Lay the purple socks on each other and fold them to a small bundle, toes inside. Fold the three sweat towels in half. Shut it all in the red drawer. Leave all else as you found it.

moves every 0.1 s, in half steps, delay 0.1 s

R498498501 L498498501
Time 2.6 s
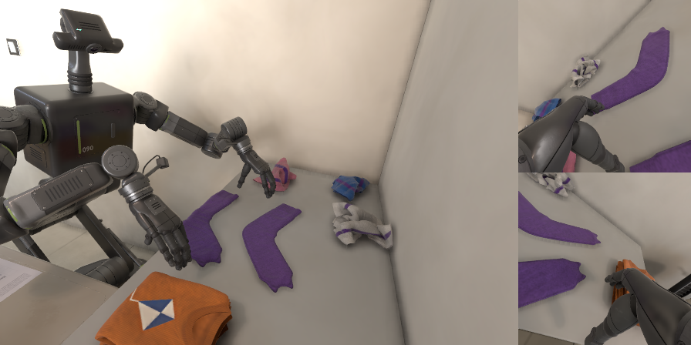C523 R455609382500600500589500455096t515488623i521606624m504606625r487607622l472604602e369588355 L504611470500600500411500545096t515512623i521394624m504394625r487393622l472396602e457599547

R497498502 L497498502
R495498503 L495498503 B502500500
R490498504 L490498504 B504500500
R489498505 L489498505 B506500500
R485498507 L485498507 B507500500
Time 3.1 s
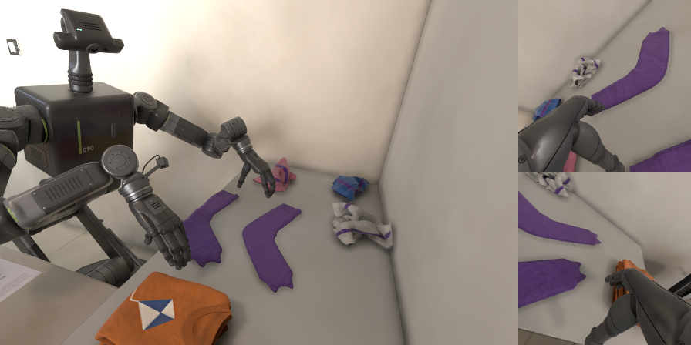C523 R455609382500600500589500455096t515488623i521606624m504606625r487607622l472604602e370588354 L504611470500600500411500545096t515512623i521394624m504394625r487393622l472396602e458599547

R482498509 L482498509 B509500500
R476498511 L476498511 B511500500
R474498512 L476498511 B512500500
R474498512 L474498512 B513500500
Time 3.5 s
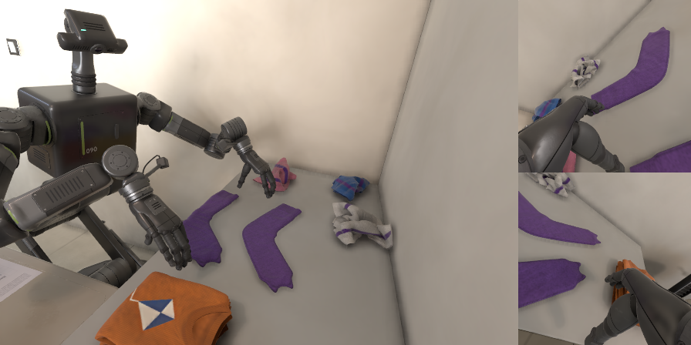C523 R455609382500600500589500455096t515488623i521606624m504606625r487607622l472604602e371588351 L505611470500600500411500545096t515512623i521394624m504394625r487393622l472396602e461600547

R473498513 L471498514 B514500500
R469498515 L470496517 B514500500
R469498515 L470498517 B515500500
R468498516 L468498516 B516500500
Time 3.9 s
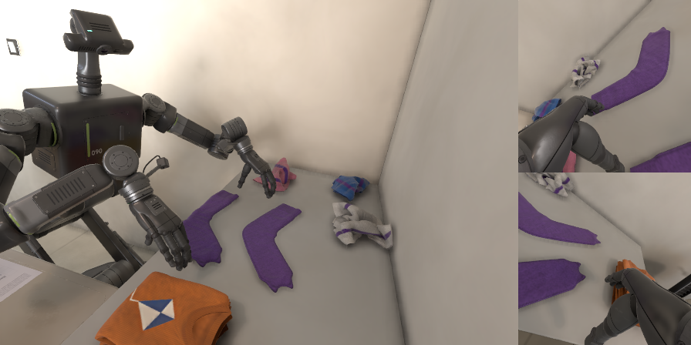C523 R455609382500600500589500455096t515488623i521606624m504606625r487607622l472604602e374589348 L505611470500600500411500545096t515512623i521394624m504394625r487393622l472396602e465600548

R468498516 L466498514 B516500499
R468498516 L468498516 B516500499
R468496516 L468498516 B516500500
R469498515 L469498515 B515500500
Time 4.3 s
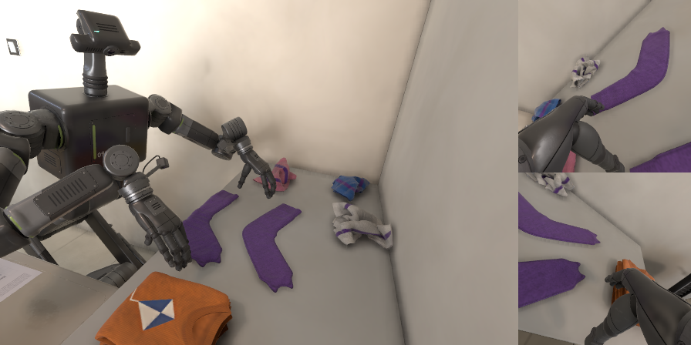C523 R456609381500600500589500455096t515488623i521606624m504606625r487607622l472604602e378589343 L505611470500600500411500545096t515512623i521394624m504394625r487393622l472396602e469601549

R469498515 L469498515 B514500500
R471498514 L471496514 B514500500
R474498515 L473498513 B513500500
R477500512 L477498512 B512500500
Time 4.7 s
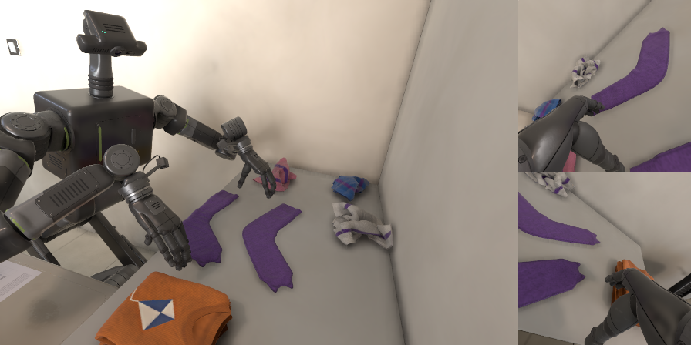C523 R456609381500600500589500455096t515488623i521606624m504606625r487607622l472604602e381589340 L505611470500600500411500545096t515512623i521394624m504394625r487393622l472396602e473601549

R479498511 L479498511 B510500500
R479496509 L480498510 B508500500
R484496508 L484498508 B506500500
R489498505 L489498505 B505500500
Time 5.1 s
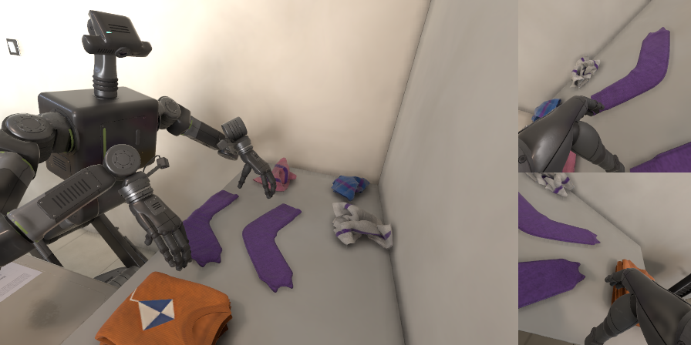C523 R455609381500600500589500455096t515488623i521606624m504606625r487607622l472604602e383589338 L505611470500600500411500545096t515512623i521394624m504394625r487393622l472396602e475601550

R493498504 L492498503 B504500500
R497500502 L497498502
hold
hold
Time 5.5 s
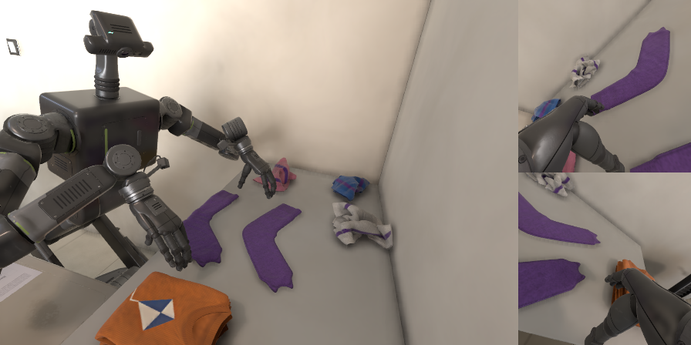C523 R456609381500600500589500455096t515488623i521606624m504606625r487607622l472604602e384589338 L505611470500600500411500545096t515512623i521394624m504394625r487393622l472396602e476601550

hold
hold
R502498503500502500500t500501500i500499500m500499500r500499500l500499500 L496498500500506500500t500499500i500501500m500501500r500501500l500501500
R504498507500506500500t500502501i500498501m500498500r500498500l500498501e514492500 L491498501500512500500t500498501i500502501m500502500r500503500l500502501
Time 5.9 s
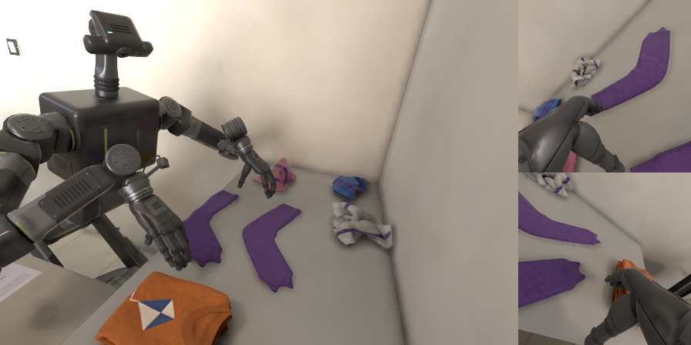C523 R456609382500600500589500455096t515488623i521605624m504606625r487607622l472604602e384589338 L505611470500600500411500546096t515512623i521395624m504394625r487393622l472396602e476601550

R505498508500508500500t500509502i500496501m500497500r500498500l500499501e519486500 L486498504500518500500t500491502i500505501m500503500l500501501
R505498508500508500500t500502501i500498501m500497500r500497500l500499501e519486500 L486498504500520500500t500498501i500502501m500503500r500503500l500503502
R506500510500510500500e523490502 L485498503500522500500l500501501
R508500512500510500500t500499500i500498500m500498500r500498500e527490504 L484498501500524500500t500501500i500501500m500502500r500503500
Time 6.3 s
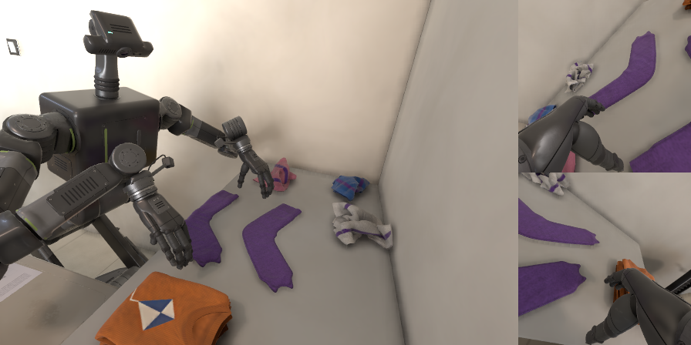C523 R457609383500600500586500449096t515492624i521603625m504603625r488603622l472602603e388586338 L502611471500600501418499557095t515508624i521397625m504397625r488397622l472399604e474600554

R510498512499512498500t500504501i500497501m500499500r500498500l500498501e530490507 L482498502500526500500t500495501i500503501m500501500l500501500
R510498512499512498500t500514503i500494502m500497501r500496500l500497502e529490508 L482498505500528500500t500486502i500507501m500503500r500504500l500503501
R511498514500512500500t500503500i500498500m500496500e531490508 L482498505499528498500t500497500i500503500m500504500
R510500512500514500500t500509502i500495501r500495500l500496502e533490510 L481498503499530498500t500491502i500505501r500504500l500501501
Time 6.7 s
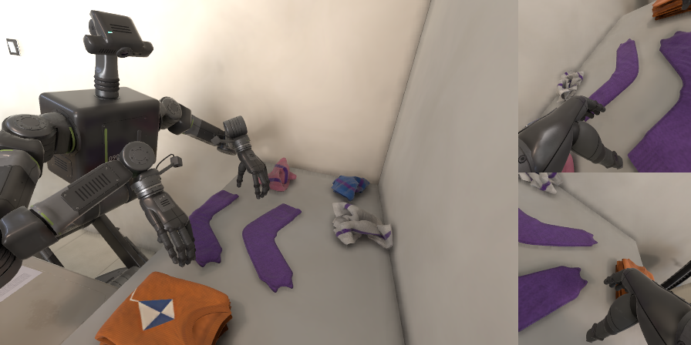C523 R460609386500600500582500443083t515500626i521597627m504600626r488599622l472599605e394584339 L499611471500600500431500572082t515499626i521404626m504400625r488401622l473404607e472597558

R511500514500514500500t500494498i500503498m500499499r500498500l500499501e534492512 L479500504500532500500t500505499i500498499r500502500
R511500514500514500500t500499499i500499499m500495500r500495500l500497501e534490512 L479498504500534500500t500501499i500502499m500505500r500505500l500501500
R512500516500514500500t500496498e536488512 L477498505498534501500t500504498i500500499m500505500
R512500516500514500500t500501499i500496500m500495500r500495500e536488515 L476498503498534501500t500501499i500503499m500505500r500505500l500501501
